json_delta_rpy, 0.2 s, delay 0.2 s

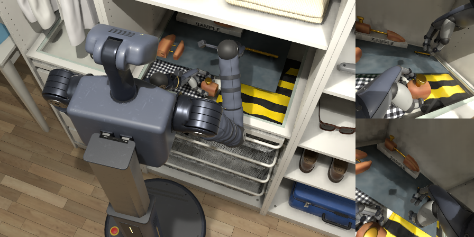R 505 -232 1072, 0 0 -100, 100 -9 0, 19, tips 16 30 123, 24 65 125, 6 64 124, -10 41 65, -21 39 59. L 427 -170 979, -10 -83 -56, -99 12 -1, 46, tips 15 -16 124, 24 -77 125, 7 -78 126, -10 -43 56, -22 -42 51. Base. Camera -547 -356 2424, 48 16 -86, 26 -97 -4

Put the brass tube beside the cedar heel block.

{"right": {"position": {"x": 37.5, "y": -30.0, "z": 0.0}, "rotation": {"roll": -0.3, "pitch": 0.0, "yaw": -0.3}, "grip": 0.26, "thumb": {"thumb_x": -0.2, "thumb_y": -2.5, "thumb_z": 0.3}, "middle": {"middle_x": 0.0, "middle_y": 1.3, "middle_z": 0.5}}, "left": {"grip": 0.32}}
